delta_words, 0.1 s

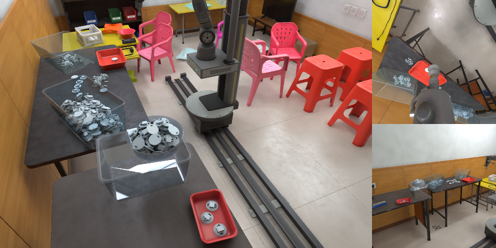R -334 510 1801, -15 99 3, 97 15 -21, 40. Base. Camera 769, 0 65 76, 100 1 0

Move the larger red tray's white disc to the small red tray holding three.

R left 16 down 10 near 20 ccw 6 tipleft 7
